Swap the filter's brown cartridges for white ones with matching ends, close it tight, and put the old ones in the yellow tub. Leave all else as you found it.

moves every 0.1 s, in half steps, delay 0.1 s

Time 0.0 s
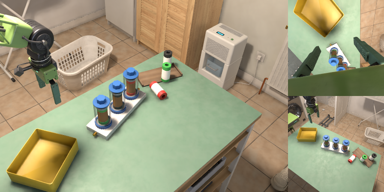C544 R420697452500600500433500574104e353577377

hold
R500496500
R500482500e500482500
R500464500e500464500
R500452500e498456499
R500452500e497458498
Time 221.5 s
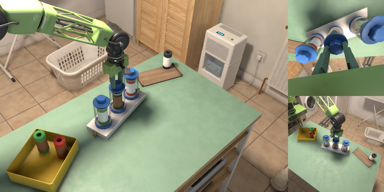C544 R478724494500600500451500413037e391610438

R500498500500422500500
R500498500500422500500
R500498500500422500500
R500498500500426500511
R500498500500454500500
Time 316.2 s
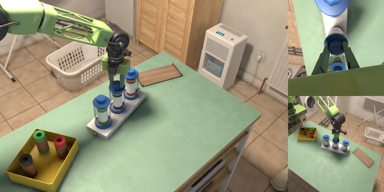C544 R478725494500600500593500463038e391610439

R500500500500524500490
R500500500500544500500
R500500500500550500500
R500498500501546498490
R500500500501530498490
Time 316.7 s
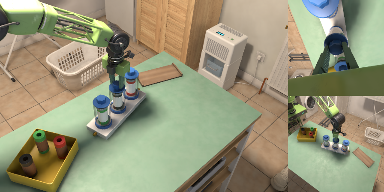C544 R478724494500600500577500436037e391610439

R498500499500514500490
hold
hold
hold
hold
R500500500500506500521
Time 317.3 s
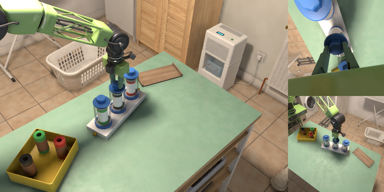C544 R478724494500600500575500433037e391610439

hold
hold
hold
hold
hold
R495454497
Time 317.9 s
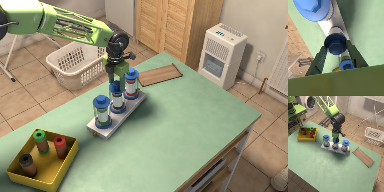C544 R478724494500600500573500432058e391610439

R489410495500500500540
R474394485500500500540
R466406478499500502540
R460406473500500500532
R460410473
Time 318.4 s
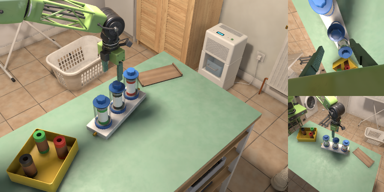C544 R471699490501600500573500431100e379596431

R475448483
R494486495
R502502501
hold
hold
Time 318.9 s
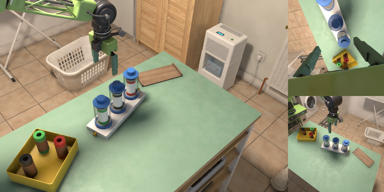C544 R468692487501600500573500431104e375591429

hold
hold
hold
R502502501
hold
R500500500
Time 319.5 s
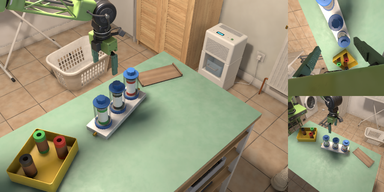C544 R468692488500600500573500431104e376592429

hold
hold
hold
hold
hold
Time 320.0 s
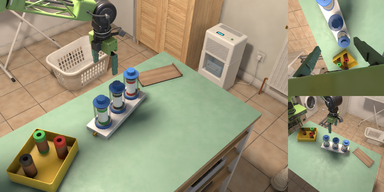C544 R468692488501600500573500431104e376592429

hold
hold
hold
hold
hold
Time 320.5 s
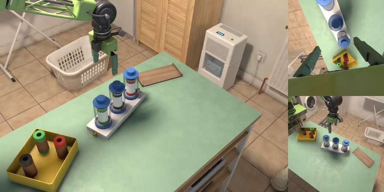C544 R468692488501600500573500431104e376592429

done
